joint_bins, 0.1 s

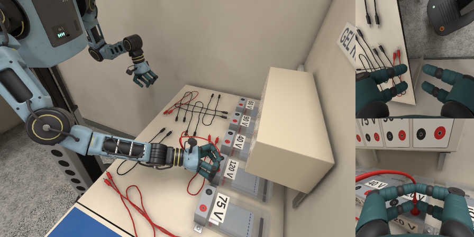R joints 23 21 -38 51 68 25 59, 667 -269 100, 100 0 -9, 0 -100 2, 0, tips 19 -4 108, 19 5 108, -19 9 108, -19 -9 108. L joints -14 25 -20 135 16 -98 3, 329 165 132, 22 -10 -97, -84 48 -24, 24, tips 19 20 109, 19 -20 109, -19 -20 109, -19 21 109. Torso joints 883. Base. Camera 552 -643 580, -7 78 -63, 100 7 -2

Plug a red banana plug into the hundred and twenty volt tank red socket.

127 128 129 129 129 128 127 0 128 119 132 128 139 135 128 138 135 128 118 135 128 128 128 128 128 128 128 54 128 128 128 128 128 128 128 128 128 128 128 128 128 128 128 128
